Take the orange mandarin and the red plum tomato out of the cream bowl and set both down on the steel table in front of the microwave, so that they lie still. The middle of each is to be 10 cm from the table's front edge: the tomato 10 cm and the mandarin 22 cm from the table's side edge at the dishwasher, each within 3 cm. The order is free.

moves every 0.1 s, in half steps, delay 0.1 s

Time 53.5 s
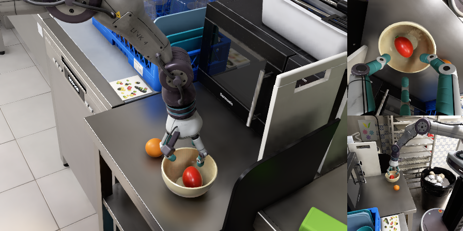C539 R522659408521598502438512577060t500463623i532518623m468519623e467564403

R503498492
hold
hold
R499512499499496499500t500503500i497498500m503498500
R503528500499492496500t500504500i495497500m505497500
R506546500499490496500t500503500i497498500m503498500
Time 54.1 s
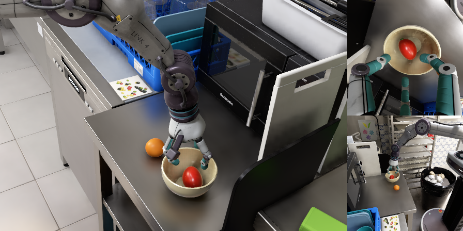C539 R523660407522598502435513575059t500464623i531518623m468518623e467566402

R507556502497490497500t500503499i496498499m504498499
R506554500499494499500t500500501i501500500m501500500
R503546500
R501534499t500499501m499501501
R500522497
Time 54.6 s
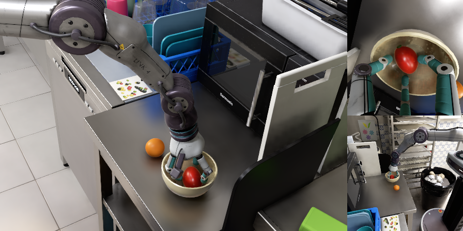C539 R525673407524597502431516570052t500467623i528516623m472516623e468579402

R499510499
hold
hold
R499498499
Rt500506500i496498500m505497500
